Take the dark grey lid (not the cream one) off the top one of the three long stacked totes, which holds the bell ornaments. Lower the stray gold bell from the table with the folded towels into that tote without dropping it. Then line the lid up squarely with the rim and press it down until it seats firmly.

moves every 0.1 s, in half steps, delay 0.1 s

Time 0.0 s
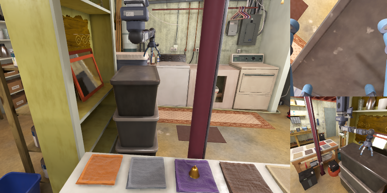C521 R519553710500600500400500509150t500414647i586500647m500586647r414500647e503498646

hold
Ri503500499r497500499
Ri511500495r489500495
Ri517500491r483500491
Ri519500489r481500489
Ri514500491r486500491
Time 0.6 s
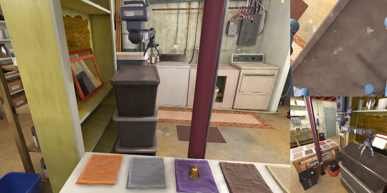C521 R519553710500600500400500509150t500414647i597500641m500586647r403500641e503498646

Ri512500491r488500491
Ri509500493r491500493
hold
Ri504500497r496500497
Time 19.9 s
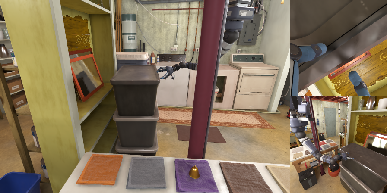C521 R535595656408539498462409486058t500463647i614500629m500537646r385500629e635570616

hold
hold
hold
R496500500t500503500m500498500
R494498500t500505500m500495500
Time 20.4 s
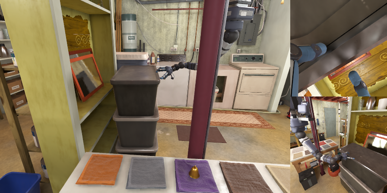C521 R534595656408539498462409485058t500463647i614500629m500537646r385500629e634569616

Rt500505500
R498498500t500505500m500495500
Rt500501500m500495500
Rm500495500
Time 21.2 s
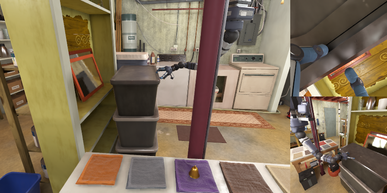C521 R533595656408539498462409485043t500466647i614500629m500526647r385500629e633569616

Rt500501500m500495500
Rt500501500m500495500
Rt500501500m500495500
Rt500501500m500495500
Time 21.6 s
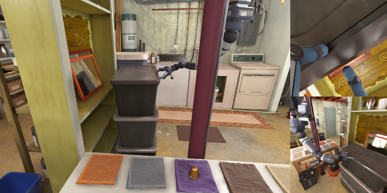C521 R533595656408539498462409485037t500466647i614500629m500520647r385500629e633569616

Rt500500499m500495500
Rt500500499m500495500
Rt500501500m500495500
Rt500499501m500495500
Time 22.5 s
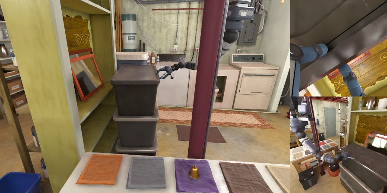C521 R533595656408539498462409485029t500465647i614500629m500510648r385500629e633569616

Rt500546468i494500505m500451435
Rt500546466i492500506m501451434r506500505
Rt500546466i493500505m501451435r506500505
R502502502500500498500i494500505r506500505
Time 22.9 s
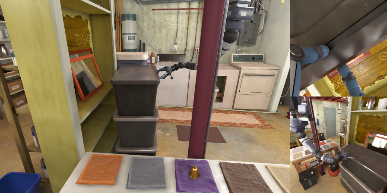C521 R533595656408538497463408486023t500468646i609500634m499507646r391500634e633569616

Ri493500505r507500505
hold
hold
Ri507500494
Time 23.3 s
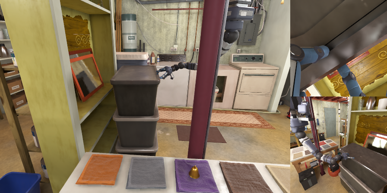C521 R533595656407537497464408486023t500468646i607499636m499508646r399500640e634569617

Ri513500489
Ri516500485
Ri509500492
Ri499500501
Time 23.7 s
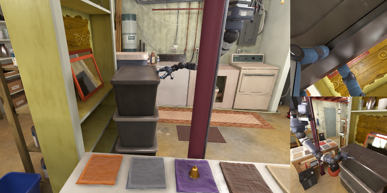C521 R533595656407537497464408486023t500468646i619499625m499507646r399500640e634569617

Ri495500506
hold
hold
hold
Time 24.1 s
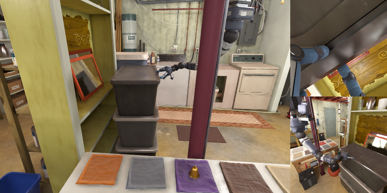C521 R533595656407537497464408486023t500468646i615499628m499507646r399500640e634569616

R502492500500500492500
R502482502498500490500
R500474502498500490500
R500472502496500490500
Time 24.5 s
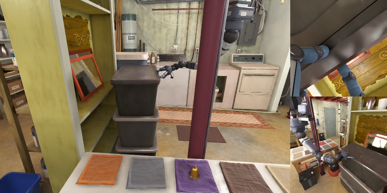C521 R533592656408539496462408488023t500468646i614499630m499507646r399500640e633568617

R498466502494500488500
R496458502494500486500
R496454502494500486500
R496452502494500486500
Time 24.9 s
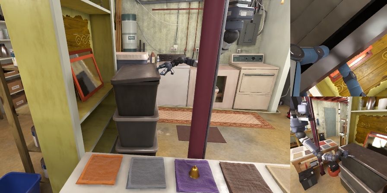C521 R533584656411545494455411494022t500469646i614499630m501507645r399502640e630563622

R496450502494500486500
R496452504492500488500r500496500
R498460506490500490500
R500470504492498490500r500494500
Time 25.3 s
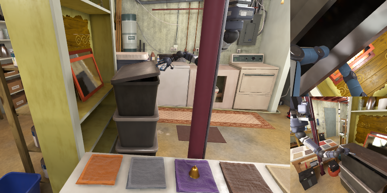C521 R532575657414550493450413497022t500469645i614499630m502507645r399505640e627557626

R502482502r499492500
R502494502494500496500
hold
hold
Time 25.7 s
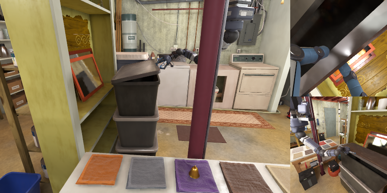C521 R531572657415552492448415498022t500469645i614499630m502507645r399506640e625553629

R498500498490504496500
R492498496486506496500
R490500494484508496500
R490500494480508497500
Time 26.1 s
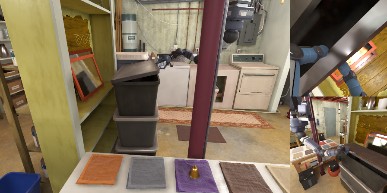C521 R530571657415552493448415502022t500467646i614499630m503505645r400507640e625554628

R494500496482504496500
hold
hold
R488502490490504496500
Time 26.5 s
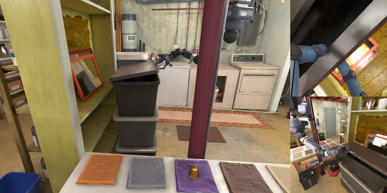C521 R529571656415552493448415507022t500465646i614499630m503503644r400508640e624554628

R474502483490506496500
R463502477490506496500m497456438
R461502477490508496500
R459502477490510496500
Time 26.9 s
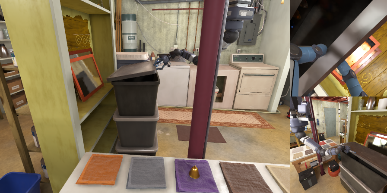C521 R523572653415552497448415509021t500464646i614499630m504502643r400508640e621555625

R457504479492510494500
R457504479492508494500
R455504479492508496500
R449506477492510496500
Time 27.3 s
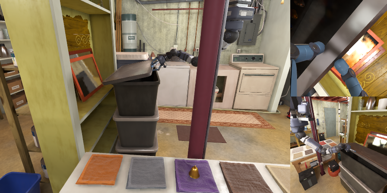C521 R514572648415553502448416512020t500459646i614499630m505496638r401508641e616556619

R443508473494512496500
R439510474494514498500
R437512476494514498500
R437512476494514498500
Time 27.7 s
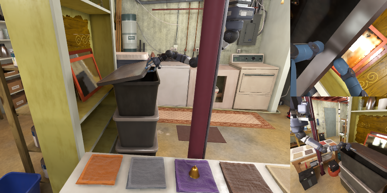C521 R501575643416553510449416515020t500458646i614499630m506494637r401508641e610557611

R437512478494514498500
R441514480496512498500
R445512481496512498500
R454512485496510498500
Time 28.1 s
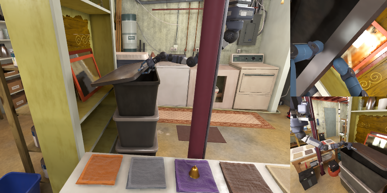C521 R488578639417553517450415518020t500457646i614499630m506493636r401507641e602555603

R462514487498508500500
R468518489498508500500
R470520489498508500500
R474518491500506498500
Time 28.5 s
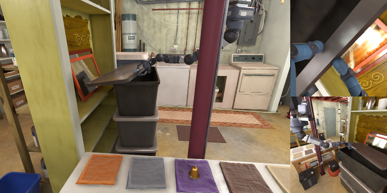C521 R480581637418552523451415518020t500457646i614499630m506493636r401505641e595549599

R478516493500506498500r498494499
R486508494m495466447
Rr499497500
hold
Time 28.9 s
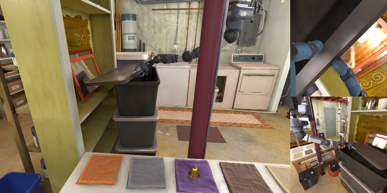C521 R476584636418551526452414518020t500456646i614499630m505493635r400502641e590542596

hold
R500506498504500502500t500547478i501500500m496471462r499498500
R502512498506500502500t500517496m498487489r500499500
R502512498506500502500t500499500i499500500m500499500r501501500
R500506498506500502500i499500501m501500499
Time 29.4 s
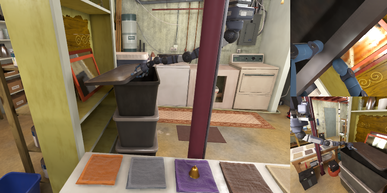C521 R476585635418549528453413515021t500457647i613499630m505494636r399501640e590544596

R500504498t500499499i501500500r498501499
Rt500500499m501501500
Rt500497499m501503500
Rt500493500m499515505r492499495
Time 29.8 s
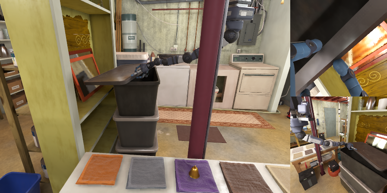C521 R476586635417548529454412512024t500454646i615499629m505494635r403503643e590545595

Rt500490500m497531509r493498495
Rt500489500m496535509r488498491
Rt500489501i502501498m496533507
Rt500492500m498527503
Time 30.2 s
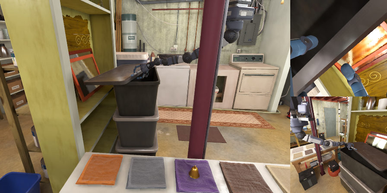C521 R476586635417548529454412513064t500443646i613499631m502524644r395501637e590545595

R502500500t500496500m499518502r496499497
R508498498t500500499m499511501r496499497
R516496496t500502500r496499496
R526494491t500503500i503500497
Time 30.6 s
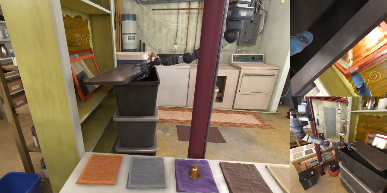C521 R477586635417548529454412513091t500438646i613500631m501544647r390500633e591546594

R532490487498500500500r496500496
R528490485490506500500t500503500m500501500r498500498
R520486487478512501500t500503500r495500496
R520480481464520503500t500503500
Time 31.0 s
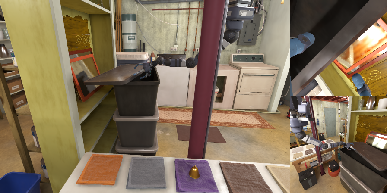C521 R483584633418549529454413516090t500441646i613500631m500546647r390500633e597556592

R527474477452528503500t500503500
R535470469444534503500t500503500
R539470467440538502500t500503500
R541472465440540502500t500503500
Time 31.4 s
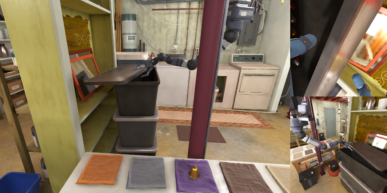C521 R489579627422556527463424553086t500444646i613500631m500547647r387500630e600559590

R541470465440542504500t500503500
R543474463442544504500t500503500
R543476463442544504500t500503500
R541478461442544504500t500503500
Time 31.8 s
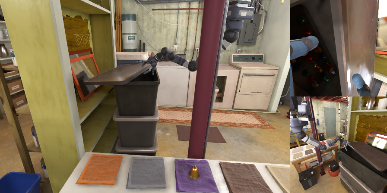C521 R499573619428566523488456589083t500448646i613500631m500547647r386500630e601561587

R543480465444546501500t500503500
R541484461446548501500t500503500
R543488463448550503500t500503500
R543492463448552503500
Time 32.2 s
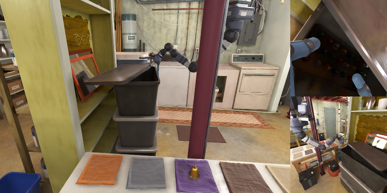C521 R508569611433572518522497597080t500451646i613500631m500547647r386500630e602563585

R543494457450550503500
R541496463454548503500
R539500465458544503500
R527500473468534503500
